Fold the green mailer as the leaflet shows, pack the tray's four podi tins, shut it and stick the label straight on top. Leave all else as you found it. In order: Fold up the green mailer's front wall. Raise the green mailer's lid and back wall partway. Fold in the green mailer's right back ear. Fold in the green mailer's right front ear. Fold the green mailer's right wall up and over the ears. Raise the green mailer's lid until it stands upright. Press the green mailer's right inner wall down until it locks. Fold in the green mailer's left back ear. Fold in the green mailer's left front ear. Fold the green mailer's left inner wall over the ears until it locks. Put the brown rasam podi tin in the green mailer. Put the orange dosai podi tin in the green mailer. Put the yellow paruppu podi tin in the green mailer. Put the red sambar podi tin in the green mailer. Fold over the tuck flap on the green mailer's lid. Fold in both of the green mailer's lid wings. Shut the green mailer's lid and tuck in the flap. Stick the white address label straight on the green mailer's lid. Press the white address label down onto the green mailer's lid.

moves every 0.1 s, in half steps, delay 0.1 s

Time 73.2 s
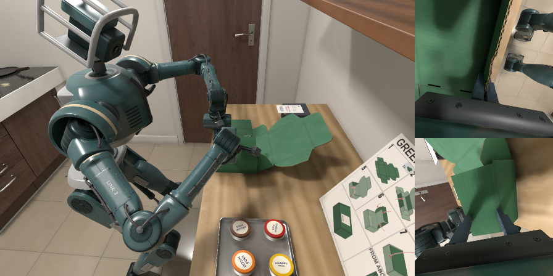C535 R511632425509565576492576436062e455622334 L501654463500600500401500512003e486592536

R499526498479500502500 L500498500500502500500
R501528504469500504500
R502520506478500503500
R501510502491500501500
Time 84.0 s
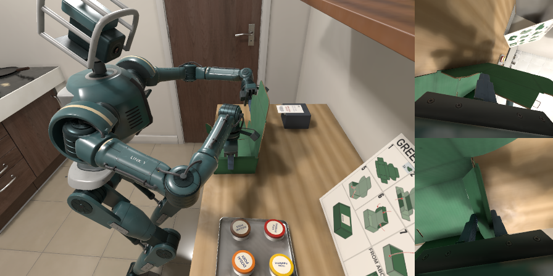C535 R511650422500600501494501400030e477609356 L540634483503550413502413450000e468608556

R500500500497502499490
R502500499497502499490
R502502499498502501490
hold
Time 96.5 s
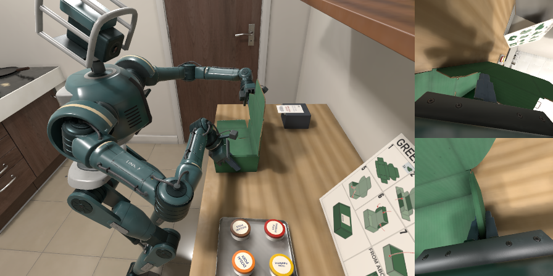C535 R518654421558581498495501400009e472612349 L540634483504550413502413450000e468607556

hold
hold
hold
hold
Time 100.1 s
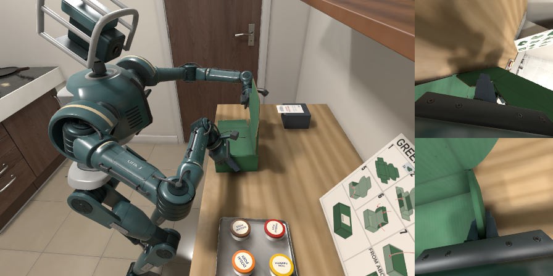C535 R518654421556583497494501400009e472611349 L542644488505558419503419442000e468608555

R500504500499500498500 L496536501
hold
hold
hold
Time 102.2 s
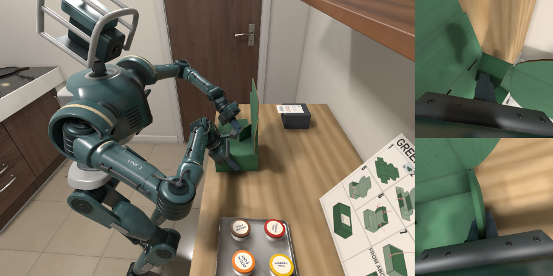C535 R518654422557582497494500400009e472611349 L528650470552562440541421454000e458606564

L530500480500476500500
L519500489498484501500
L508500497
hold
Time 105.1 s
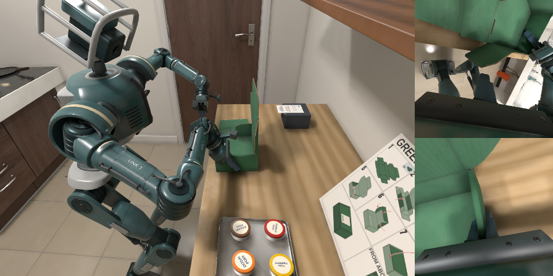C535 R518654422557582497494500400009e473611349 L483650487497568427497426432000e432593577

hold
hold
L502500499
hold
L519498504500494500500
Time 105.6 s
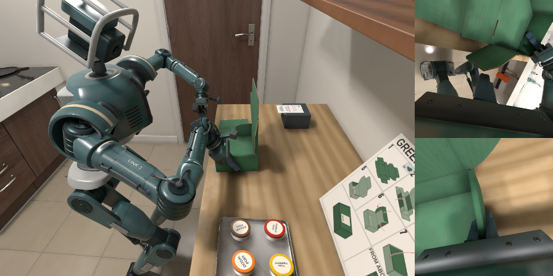C535 R518654422557582497494500400009e473611349 L483651486498568427498427432000e433593576

L541496511500488500500
L554496512
L555496514500500500500
L555498514500506500500
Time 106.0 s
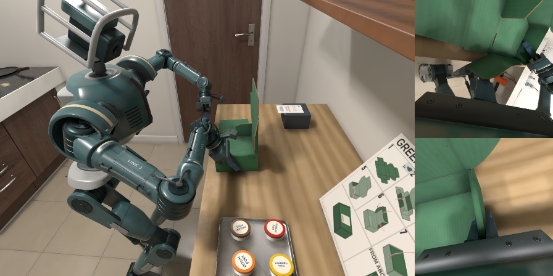C535 R518654422557582497494500400009e473611349 L490651488502568427502427432000e435594576

L554500512500510500500e543514485
L553500503500518500500
L549500491500524500500
L544502475499528498500
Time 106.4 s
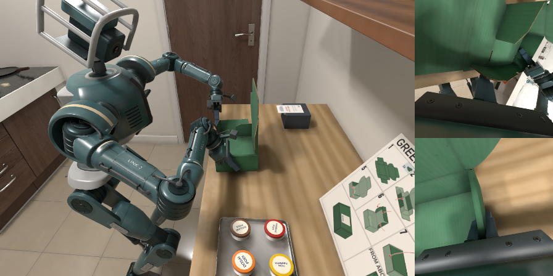C535 R518654422557582497493500400009e472611349 L501650490495568427496427432000e444598573

L536502464501528497500
L526500456502530499500
L517500450500532500500
L503500447500532500500
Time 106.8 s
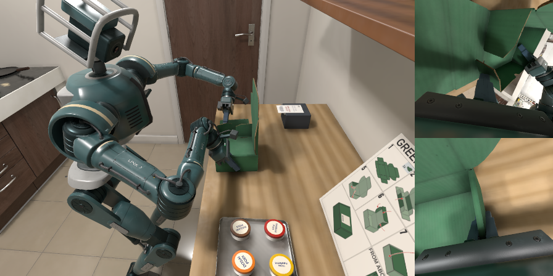C535 R518654421557582496493500400009e473611350 L509650483480568429482427434000e459604564

L491500448500532500500
L480500453499530498500
L472500459499528498500e530500470
L466500467500526500500
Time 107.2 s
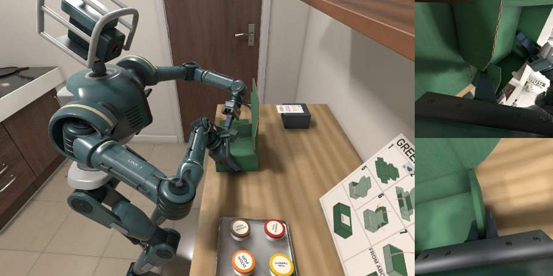C535 R518654421557582496493500400009e473611350 L508650473464568436467427441000e470607555

L464500476500524500500
L474500486500516500500
hold
L495500496500502500500
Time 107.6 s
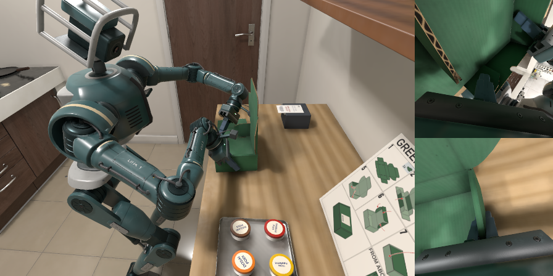C535 R517654422557582498496500400009e472611349 L502650468454568443457427447000e473607551

hold
hold
hold
L512500511498488501500
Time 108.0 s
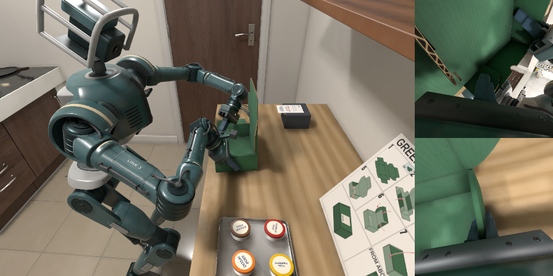C535 R517654422557582498496500400009e472611349 L502650468454569444456427447000e474607551

L530500530498472501500
L542502549501462502500
L546500554501462502500
L536480560497462502500
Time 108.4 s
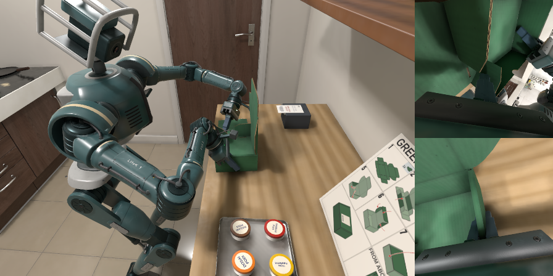C535 R518654422557582497495500400009e472611349 L508650475465568436468427440000e469606555

L519452574491460501500
R501504497503502498500 L505434583489458502500
R502504496512502497500 L505430586488460503500
R501504494519502497500 L510432590489468502500
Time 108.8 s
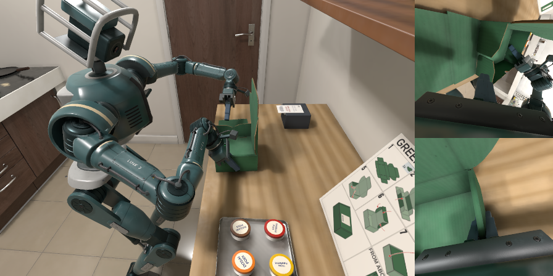C535 R518654422557582499494502400009e472611349 L511640491486564424488423438000e456601566

R501502494527502497500 L515436594494480502500
R501502494529500497500 L520442598497492502500
R500502493529500497500 L525446601498498501500
R500502493528500495500 L519490574e503488501
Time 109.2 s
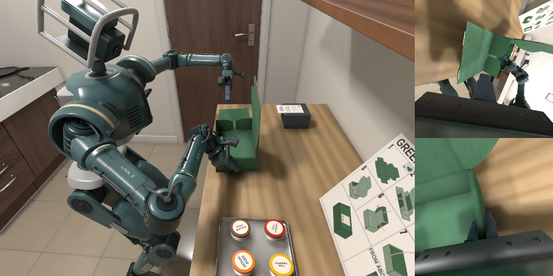C535 R518654421558581514494522403009e466613342 L515626511495560420497420440000e445595573

R501502494527500497500 L510544537e503504498
R501502494518500498500 L504562492e505512497
R501500497509500499500 L500546457
L496518437
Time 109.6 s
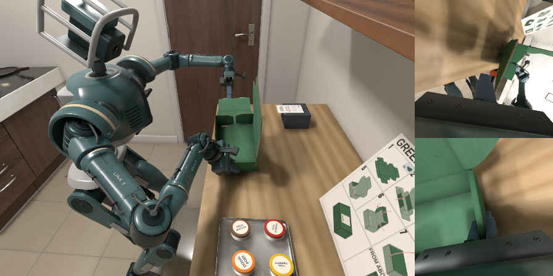C535 R518654420559577526494537407009e459615335 L517633516495560420497420440000e446596572

L496506433
L496502452
hold
L499500496
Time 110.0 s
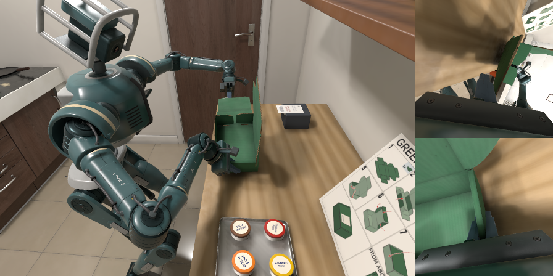C535 R518654419559576527494537407009e459615334 L516635505495560420496420440000e448597571

hold
hold
R501502502493500500500 L499498484
R501502504481500501500 L498494461
R501502504472500502500 L496484445
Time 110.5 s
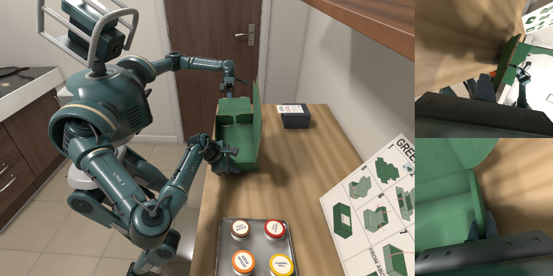C535 R518654420559577525494536407009e460615335 L516634503495560420496420440000e448597571

R501504504469500501500 L498472443
R501504504471500500500e537486540 L496468445
R501504504470500498500 L496472445
R501504504471500500500 L495478446
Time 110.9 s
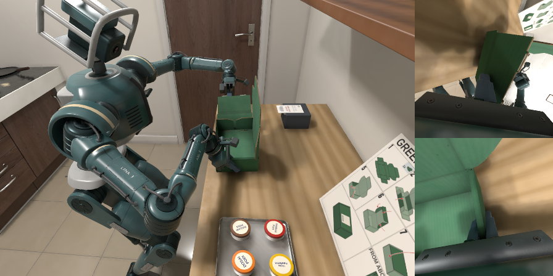C535 R518654421557581510493517402009e467613342 L515630492495560420496420440000e452597569

R502506503476500500500 L496484447
R501504502484500498500 L497490449
L498494451
L499500455
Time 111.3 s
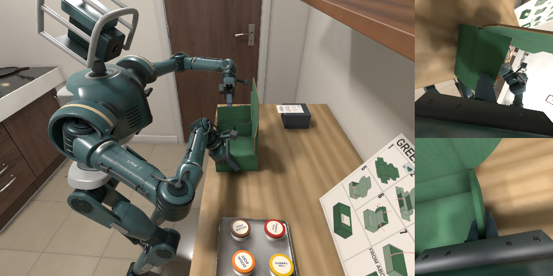C535 R518654422557582497494501400009e472611349 L514626480495560420496420440000e456598567

L497504459500500500510e520500487
L497508466500500500509e517500489
L499510477500500500522e512500492
L499514488503500501500
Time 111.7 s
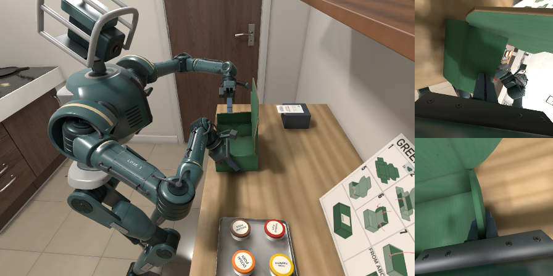C535 R518654422557582497494501400009e472611349 L514627472495560420496420440006e460598564

L500514500504500499523
L500516507504500499500
L501518509504500499520
L501520509506500501500
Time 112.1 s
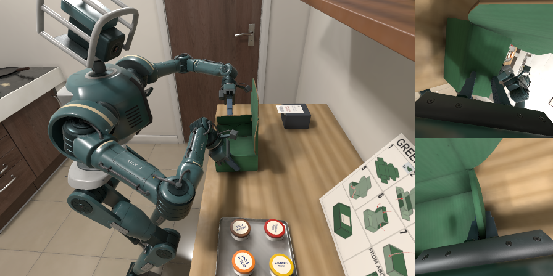C535 R518654421557582497493500400009e472611349 L514630471496562422496422438036e461598564

L500518507506500501519
L500518507506500501500
L500518507506500498518
L499524503516500499500
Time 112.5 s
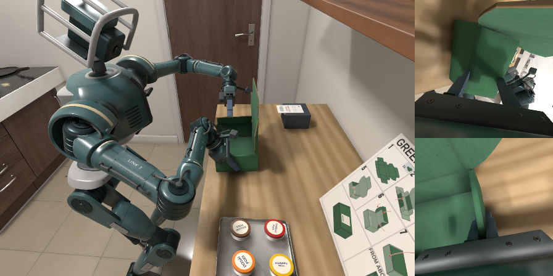C535 R518654422557582496493500400009e472611350 L514633473495565424497424435064e460599564

L498528494528502498500
L499522491526502499500
L501510497514500500500
L500504500
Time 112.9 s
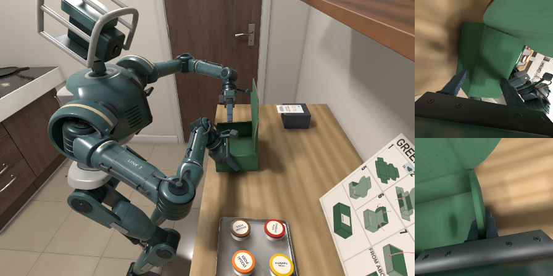C535 R518654422557582496493500400009e472611350 L514638473496575434495434425077e464598562

hold
L500502500500500500500
L502506499503498498500
L507516496520492487500
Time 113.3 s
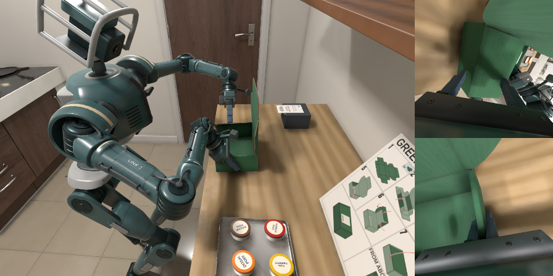C535 R518654422557582496493500400009e472611350 L514638473496576436495436424077e464598562

L514526493537488475497
L517528493544486468500
L518530498543486464495
L520530501542486462500
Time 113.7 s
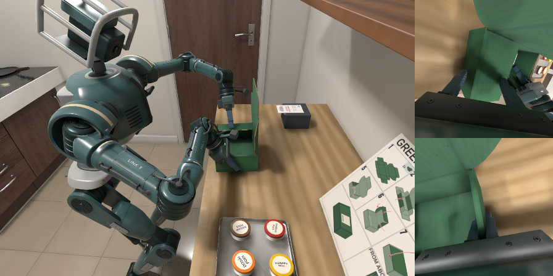C535 R518654421556582496493500400009e472611350 L516642472513588454493454411074e467595559

L521528505539488462490e532492469
L520524508536492464500e528494474
L519524514530494465486
L517524515526494468500
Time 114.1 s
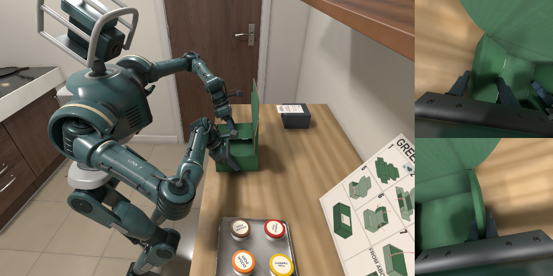C535 R518654421556582496493500400009e472611350 L520648473540590481492483402060e474593553

L516518516523496473483
L511510509513498484500
hold
L501502502
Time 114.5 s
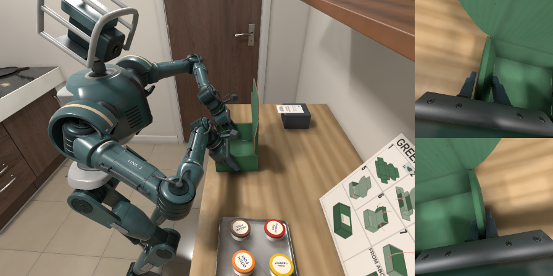C535 R518654421556582496493500400009e472611350 L523651475557582495493499400035e476596550

L501502502500500500488
L502502506
L502500511500500500486
R501504497499500498500 L503498515
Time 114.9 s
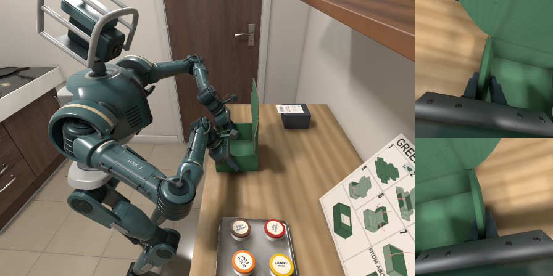C535 R518654422557582496493500400009e472611350 L523651475557582495493499400025e476596550

L503496515503500501490
L502496513504500499490
L502494511504500499490
L503492508504498499491
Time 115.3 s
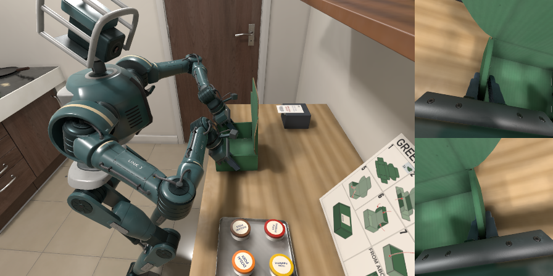C535 R518654422557582497494501400009e473611350 L523651477557582494492498400019e475596552

L502492506504498499492
L503492505504500499492
L503494505502500499493
L502494503502500499494
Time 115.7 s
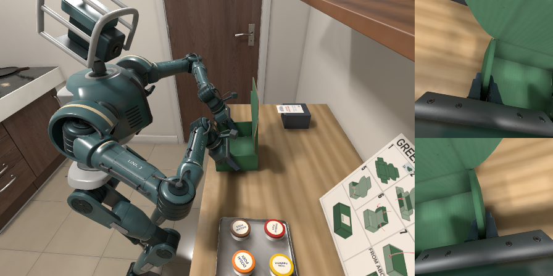C535 R518654422557582498494502400009e472611349 L523649477557582495493499400012e475595552

L502494503502500499494
L501494502500500500495
hold
hold
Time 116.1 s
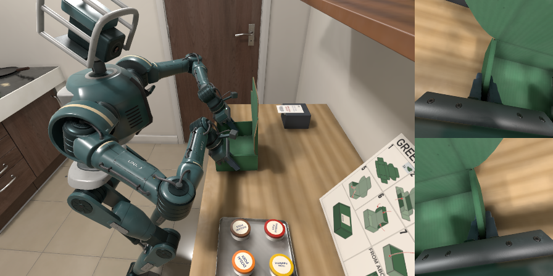C535 R518654422557582498493502400009e472612349 L523649477557582496493500400011e475595552

L501494502
hold
hold
R500500500500500500500
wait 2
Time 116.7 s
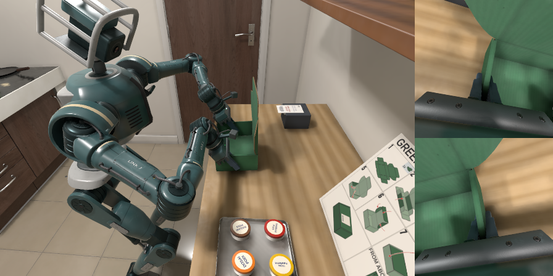C535 R518653422557582498493502400009e472612349 L523649478557582497493501400010e475595552

hold
hold
R500500500500500500500
hold
hold
hold
R500500500
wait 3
R500500500500500500515 L499500498
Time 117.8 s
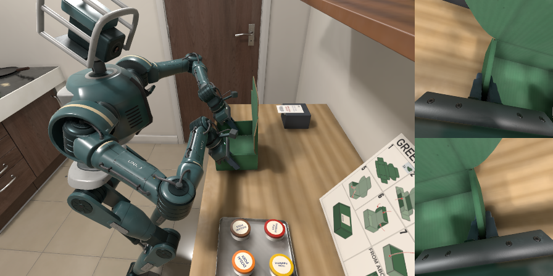C535 R518653423557582498493503400009e472612350 L523648478557582497493501400010e475594552

L499504498
R494492494496500501500 L499506498
R488482493 L500508500
R483472497497500499500 L499510503
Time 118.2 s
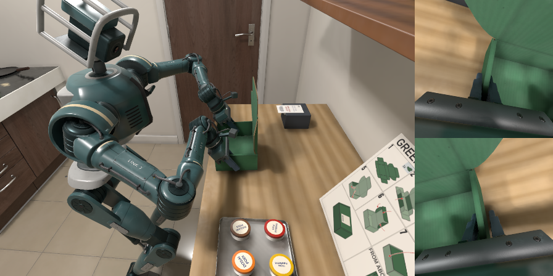C535 R517652422557582497493501400024e472611350 L523649477557582496493500400010e475595552

R483468500 L498512501
R483466500 L499514498
R486466500499500503508 L500514500
R487464499499500510500 L500518500
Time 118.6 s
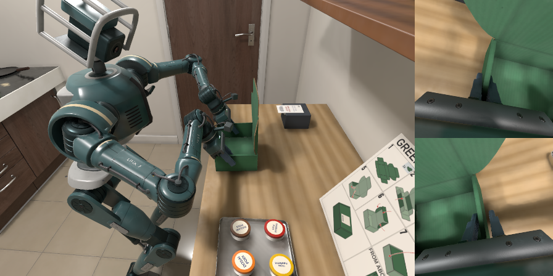C535 R513645422557582496493500400024e473609349 L523651478557582496493500400010e475596552

R488464496501500516516 L498522501
R490466492502500521500 L497524499
R492468491502500525509 L497530499
R493468493501500526500e507472500 L497530499
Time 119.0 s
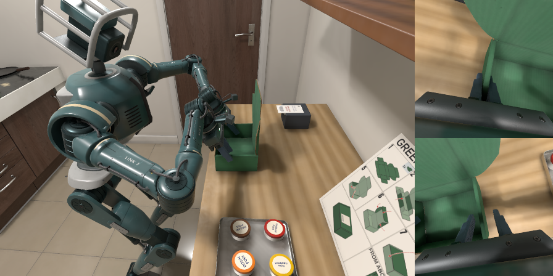C535 R510638420547588497493500400046e474605349 L524652478558582496493500400010e475596552

R493470493501502523500e507464500 L496530501
R496480498500502514500e505472497 L497532502499500503500
hold
hold
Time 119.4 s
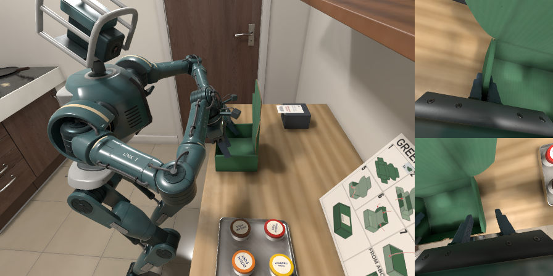C535 R508632419535594498493500400050e475599349 L524652477558581496493500400010e475597552

hold
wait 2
R504502499
R507502500
hold
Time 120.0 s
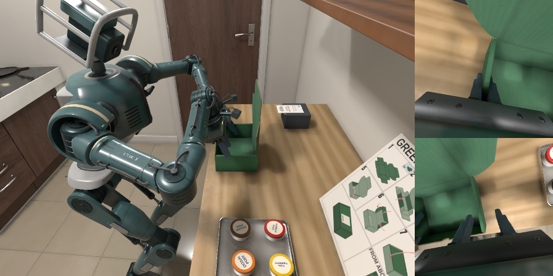C535 R509632419535594497493500400050e475599349 L524652477559581496493500400009e475597552

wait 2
L498520501
R502502499501500502505 L498512501
R500500483 L498504501
R500500464499502503508 L499498498
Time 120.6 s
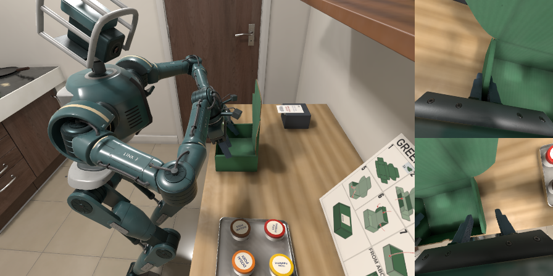C535 R509633419534594497493500400051e475599349 L524652477559581496493500400009e475597552

R500500457499502503500 L499498484
R500500457501502504505 L500498464501502502500
R501500456501502504500 L498500443500504500500e535500455
R500500454499504503505 L500500428499506498500e540502444
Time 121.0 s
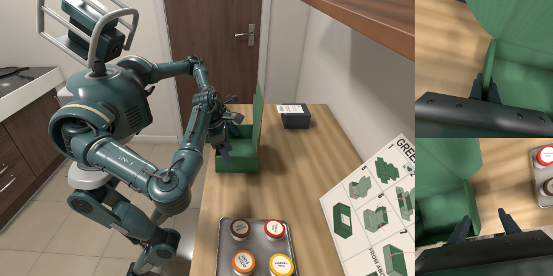C535 R509632411532595497492500400064e471599343 L523652474557582496492500400009e477597549

R499500455499504503500 L498500422e541502436
R499500455501502504504 L499498423498504501500e536508435
R500500457501502504500 L498498436498506501500e526504446
R500500457499502503505 L500500454e518504462
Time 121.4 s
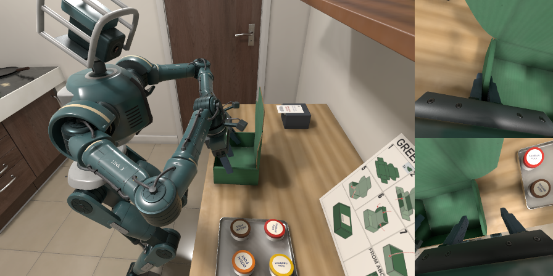C535 R509632402530595497489500401073e466598336 L523652458557582494489500401009e486598536

R500500457499502503500 L499500477
R499500460499502503500 L500500493500500500517
R499500474
R499500491500502500500
